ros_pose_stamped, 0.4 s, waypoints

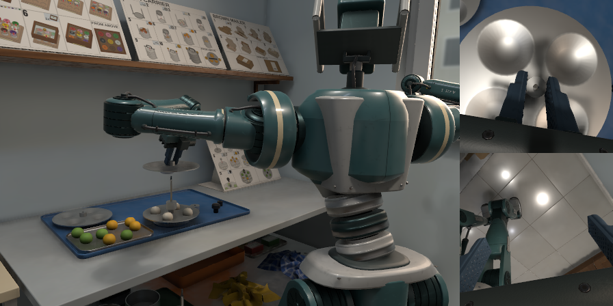R 269 -382 271, 0 0 -100, 0 -100 0, 110. L 454 390 211, 46 20 -86, 40 -92 0, 21. Base. Camera -722 510 419, 95 -26 -15, -26 -97 2
right_pose: {position: {x: 0.2689, y: -0.3818, z: 0.2708}, orientation: {x: -1.000, y: 0.000, z: 0.000, w: 0.000}}
right_gripper: {position: 0.1100}
left_pose: {position: {x: 0.4541, y: 0.3901, z: 0.2110}, orientation: {x: -0.945, y: -0.198, z: -0.256, w: 0.052}}
left_gripper: {position: 0.0213}
base: {forward: 0.0000, left: 0.0000, turn_left: 0.000}

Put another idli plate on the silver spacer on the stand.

right_pose: {position: {x: 0.2694, y: -0.3820, z: 0.2705}, orientation: {x: -1.000, y: 0.000, z: 0.000, w: 0.000}}
left_pose: {position: {x: 0.4362, y: 0.3955, z: 0.2007}, orientation: {x: -0.945, y: -0.198, z: -0.253, w: 0.053}}
left_gripper: {position: 0.0000}
